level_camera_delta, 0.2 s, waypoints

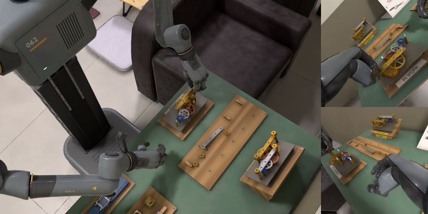R -101 1095 422, 7 74 67, 95 16 -27, 30, tips 17 23 123, 26 70 125, 6 70 125, -15 71 121. L 59 1069 656, 3 100 -3, -62 4 78, 5, tips 21 -35 122, 24 -58 124, 6 -56 123, -13 -40 58. Base. Camera 1158, -6 88 47, 100 7 0

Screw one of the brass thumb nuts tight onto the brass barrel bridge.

R500500499500500500501t500500500i500500500m500499500r500500500 L500500500500511500495t497478491i499514494m500509495r500500499 B500500500
